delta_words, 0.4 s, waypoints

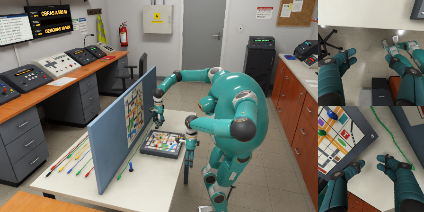R -13 829 1455, 0 100 -1, -59 1 81, 27, tips 0 -23 146, 12 21 147, -12 21 146. L 158 792 981, 1 100 0, 27 0 96, 67, tips 0 43 145, 12 -42 147, -12 -42 147. Base. Camera 910, -1 43 90, 100 1 0

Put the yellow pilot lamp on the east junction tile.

R right 1 down 7 away 102 tipaway 0 close 1t500501499i500500500m500500500 L down 1 tipaway 0 open 1t500500500i500499500m500499500 B500500500
